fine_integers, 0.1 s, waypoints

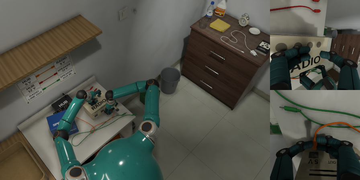R 505 -211 35, 11 -2 -99, -20 98 -4, 6, tips 0 -13 129, 12 10 130, -12 11 131. L 614 -161 119, 22 -53 -82, 15 -81 56, 22, tips 0 20 129, 12 -19 130, -12 -18 131. Base. Camera -381 193 1553, 50 -35 -80, -58 -82 0
50490,-21096,3486,-3041,30187,-485,583,0,-1272,12925,1152,964,13050,-1151,1080,13141,61354,-16115,11884,25323,2736,2259,2175,0,2016,12934,1151,-1904,13043,-1152,-1835,13111,0,0,0

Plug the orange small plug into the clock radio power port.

51397,-21298,3773,-3602,30346,-1280,0,0,-271,12292,1152,265,12617,-1151,-20,12439,61376,-16163,10869,25188,2672,2221,2725,0,2037,12929,1151,-1809,13044,-1151,-2878,13446,34,5,5
